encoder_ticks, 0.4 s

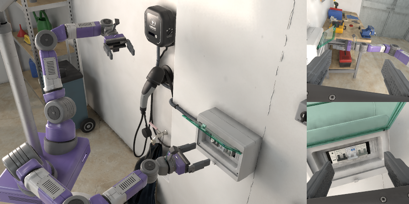R joints 38 84 77 92 2 -20 81, 692 7 1019, 82 57 0, 57 -82 -1, 94. L joints -8 -21 -41 97 47 89 87, 305 315 1288, 55 -81 -22, -83 -56 0, 94. Torso joints 163. Camera 666 -950 1891, -14 82 -55, 99 17 0
2476,3005,2924,3096,2075,1823,2972,94,1954,1812,1579,3156,2584,3064,3041,94,163

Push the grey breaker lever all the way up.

2455,3026,2924,3055,2062,1838,2967,54,1954,1814,1577,3155,2585,3065,3040,94,163
